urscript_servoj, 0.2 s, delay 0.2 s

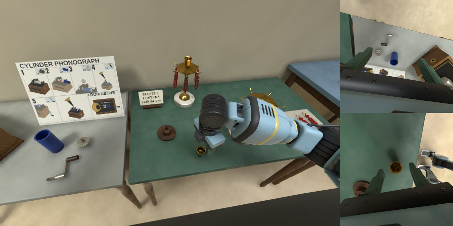R joints 78 40 -68 115 60 -103 -38, 430 -188 90, 4 -10 -99, -96 -28 -1, 60. L joints 136 78 -93 113 -78 106 -143, 399 421 328, 0 0 -100, 0 100 0, 110. Torso joints 437. Base. Camera 175 -11 586, 66 -10 -75, -15 -99 0
servoj([1.3536, 0.6900, -1.1857, 2.0123, 1.0527, -1.8030, -0.6719]) # right
rq_move(116) # right
servoj([2.3661, 1.3644, -1.6198, 1.9734, -1.3617, 1.8436, -2.5036]) # left
rq_move(0) # left
set_torso([0.437])
set_base([0.000, 0.000, 0.0000])

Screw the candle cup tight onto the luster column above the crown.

servoj([1.3168, 0.7106, -1.1131, 1.9913, 1.1152, -1.7416, -0.4636]) # right
set_base([0.000, 0.000, -0.0001])
